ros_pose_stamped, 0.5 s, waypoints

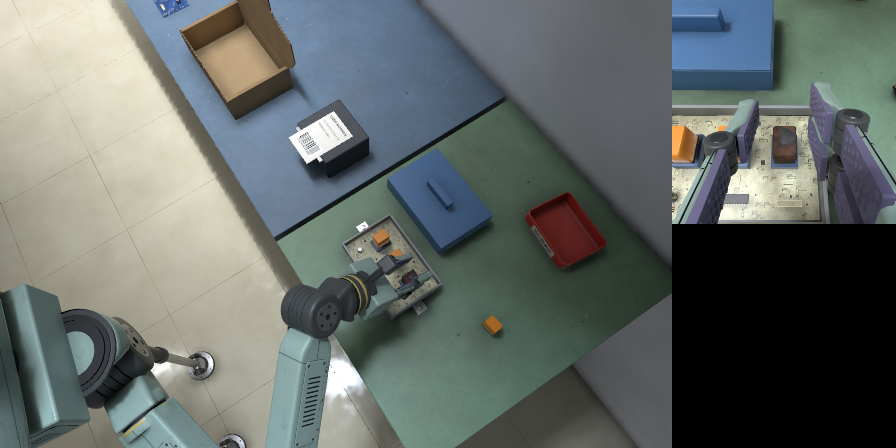R 754 -73 104, 77 9 -63, 11 -99 0, 36. Base. Camera 583 -269 992, 9 36 -93, 90 -43 -8
pose: {position: {x: 0.7540, y: -0.0731, z: 0.1041}, orientation: {x: -0.901, y: -0.051, z: -0.431, w: 0.024}}
gripper: {position: 0.0365}
base: {forward: 0.0000, left: 0.0000, turn_left: 0.000}

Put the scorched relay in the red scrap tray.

pose: {position: {x: 0.7527, y: -0.0743, z: 0.0542}, orientation: {x: -0.902, y: -0.050, z: -0.429, w: 0.024}}
